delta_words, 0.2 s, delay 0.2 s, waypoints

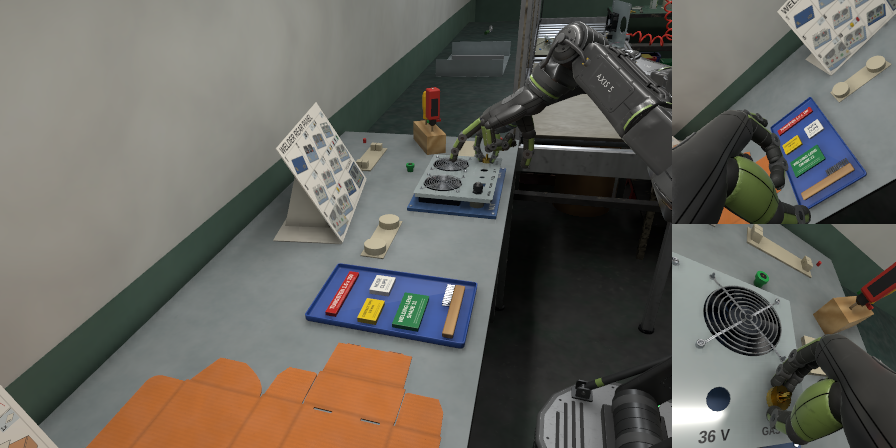R 437 622 1552, 0 100 1, -68 -1 74, 19, tips 14 29 124, 24 62 125, 6 65 125, -10 42 56, -22 41 51. L 276 361 888, 1 100 0, 93 -1 -37, 61, tips 14 -6 125, 19 -31 88, 4 -132 119, -9 -33 67, -19 -34 62. Base. Camera 690, -3 47 88, 100 7 0

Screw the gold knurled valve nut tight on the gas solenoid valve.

R right 0 cw 27 tipright 1 close 14t501511497i499494498m499494498r500501499l500501499 L right 0 tipaway 0 open 1t500499500i500500501r499500500l501500500 B500500500
